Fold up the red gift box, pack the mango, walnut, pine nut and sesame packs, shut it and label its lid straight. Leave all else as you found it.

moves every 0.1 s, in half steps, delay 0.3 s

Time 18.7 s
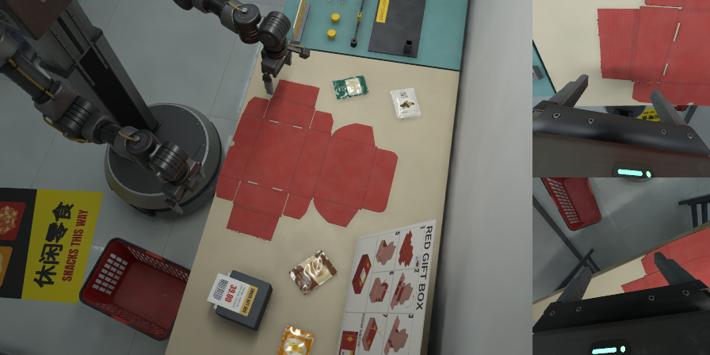C566 R418799372500600500548500588110e350753410 L482799466500600500452500412110e420746512

hold
B504500500
B514500500
B528500500
B542500500
B552500500
B559500500
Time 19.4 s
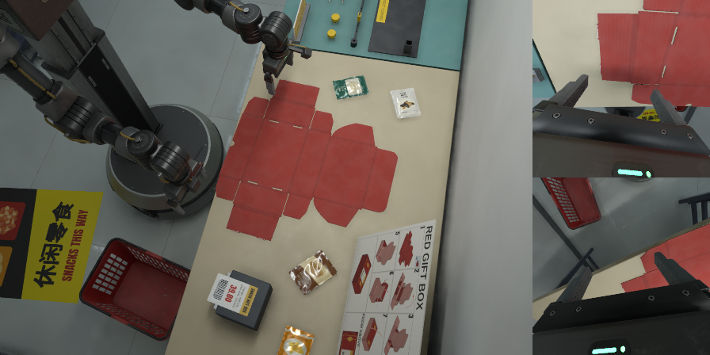C566 R422798370501600500548500588110e355753408 L486799464500600500452500412110e425746510

B562500500
B560500500
B556500500
B547500501
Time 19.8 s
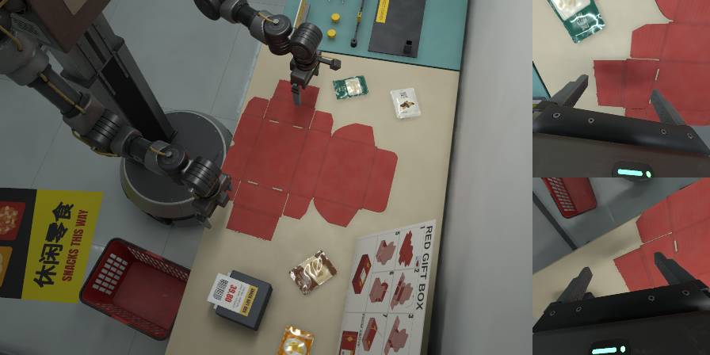C566 R444800358500600500548500588110e377753396 L509800451500600500452500412110e446746498

B537500501
B524500500
hold
hold
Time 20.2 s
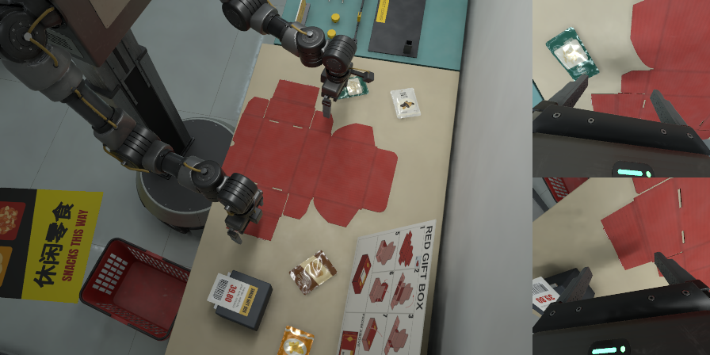C566 R463800348500600500548500588110e395753386 L527800442499600500452500412110e465746488

B500500500
E501508
E504524
E506538
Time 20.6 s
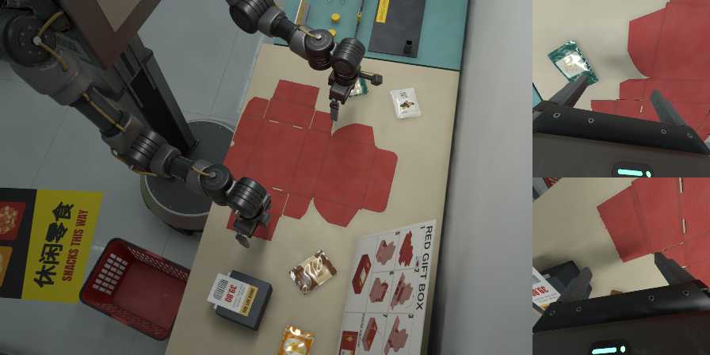C566 R464799347500600500548500588110e397753385 L528799441500600500452500412110e467746487

E506537
hold
hold
hold
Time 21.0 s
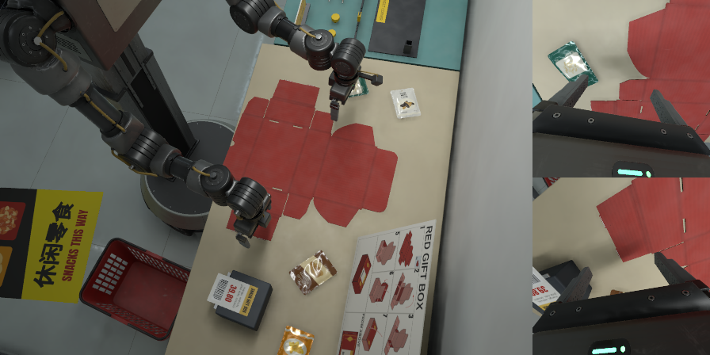C566 R465800347500600500548500588110e397753385 L529800440500600500452500412110e467746487

hold
hold
hold
hold
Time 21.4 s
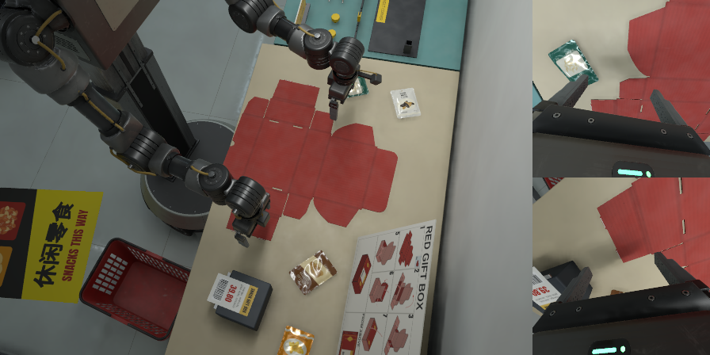C566 R464799347500600500548500588110e397753385 L529799441500600500452500412110e467746487

R503492505492494491475 L502492503498510487460
R508484509480486480500 L507484503497522471460
R512474518468478466500 L509474506497538452460
R515464526461470456500 L509464506495550438460
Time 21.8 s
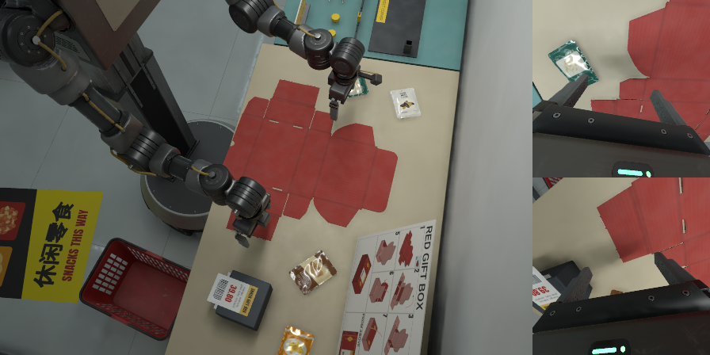C566 R465799347502600498547501588110e396754385 L529799441503600500450501413110e466747488

R519458533460464450500 L506458506494560432469
R520456534463462448500 L505456504495562434500
R523456538466458445500 L504456499496566436500
R524456539472454447500 L503456498499568436500
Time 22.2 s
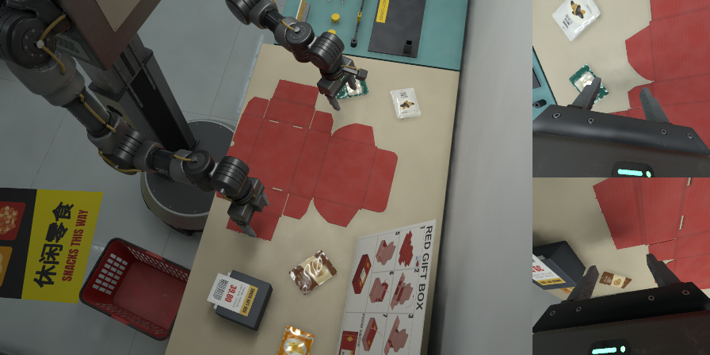C566 R468793351530593478531512594085e380759388 L531793442538592491431522432055e462753507

R523456542474448450500e427506534 L499458498501570440500
R520456549475444452500e433500504 L497458502503570443500e544456610
R518458553479438457500 L494458502507572445500
R515462555483436463500 L490458499510574446500
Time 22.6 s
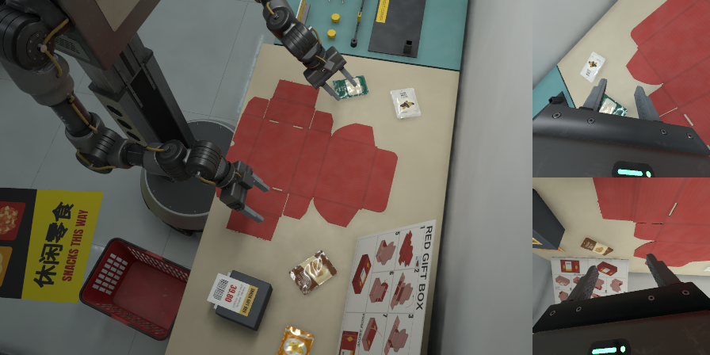C566 R472784359566571476508525597085e363761393 L531784441564569467423554466050e471749533

R511466557485432474500 L490462499516576448500
R509470561486428483500 L489466502521578452500
R507474562483426497500 L487472506527576458500
R505480562482426509500 L487476509533576464500
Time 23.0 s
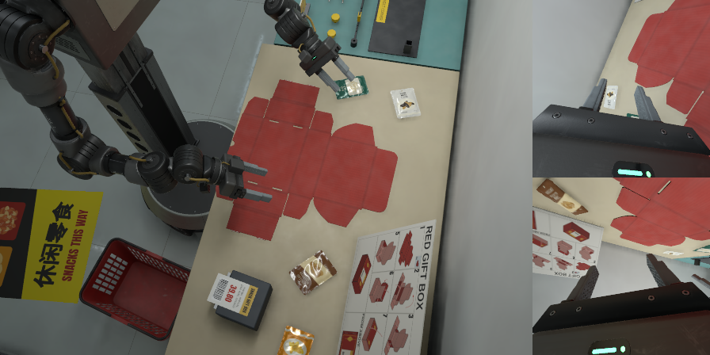C566 R475776370587550501476539589085e354759382 L529776442562550439441580506050e478740550

R502486561478430522500 L485480510541576468500
R499494556474438534500 L484484513549574472500
R496496553469450544500e646420406 L485490517556568480500
R496498545465460552500e667398411 L487492523562562485500
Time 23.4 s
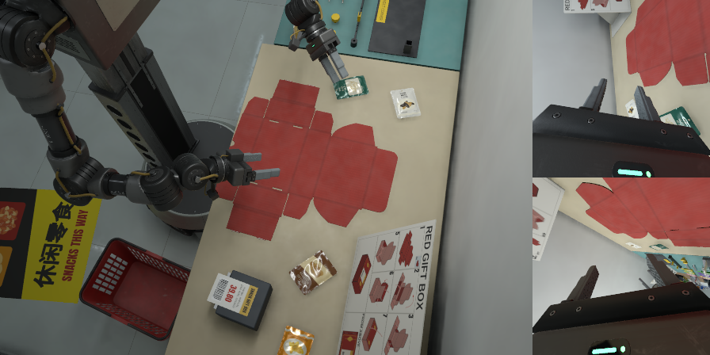C566 R476772383576555535437547562085e364751361 L526771443538552424477586546050e489725559

R496502534463474553500e667388433 L490496525564550491500
R498502526465486549500e662374451 L492496524562540495500
R497500524464492548500e663354467 L493496522562534500500
R494500520463500546500e666336491 L492496524567526504500e560430374
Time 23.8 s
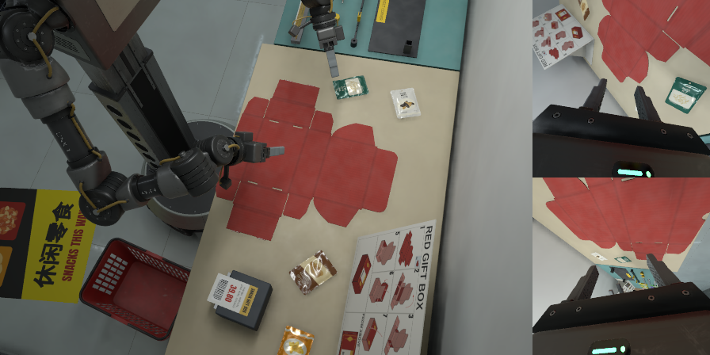C566 R475772393544582538411533532085e392735345 L522771447515576437512562578050e503710552

R495498518460506545500e667332529 L492496527571520506500e556412355
R496498512462510540500e646354557 L494494528567514506500e543406359
R499494510467512534500e615386573 L497492524558508507500e528414371
R499494506478510522500e570432555 L498492516538502506500e512442413
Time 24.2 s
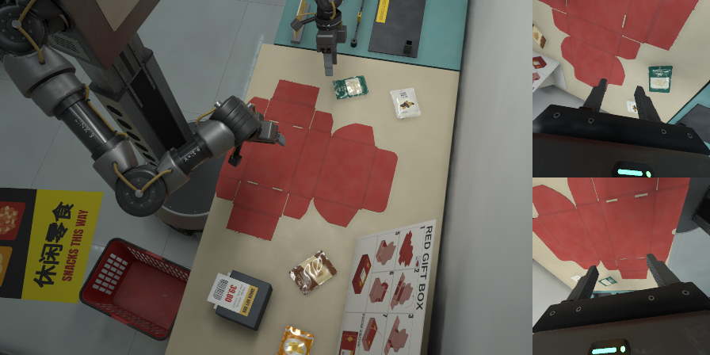C566 R474773398515597517404511526085e423706343 L519771452504596473528525593050e514697531

hold
L501494502
L501496497502500499500
hold
